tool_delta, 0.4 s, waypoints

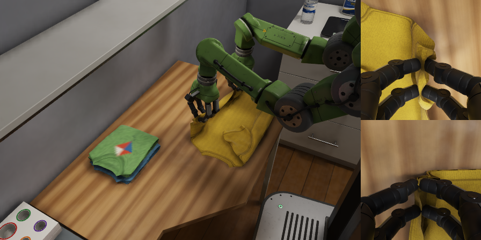R 199 764 1020, -4 100 2, 86 4 -50, 0, tips 18 -9 145, 18 6 144, -18 7 144, -18 -8 144. L 45 733 814, -8 100 2, -70 -7 71, 0, tips 18 9 144, 18 -7 143, -18 -8 144, -18 8 144. Base. Camera 802, -3 68 73, 100 4 0

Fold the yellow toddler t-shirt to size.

R500512495506500500500t500529481i500463472m500462472r500539471 L492471487494503481499t500473483i500537473m500538472r500462473 B500500500
